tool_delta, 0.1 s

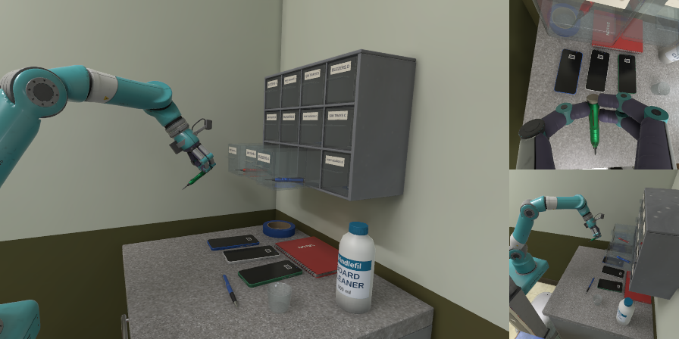R -124 127 801, 55 82 14, 51 -21 -83, 6, tips 0 -11 108, 10 10 109, -10 10 109. Camera 372, 0 15 99, 100 -2 0

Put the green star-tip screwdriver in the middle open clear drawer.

R543530476492516510494t500507496i500493496m500493497
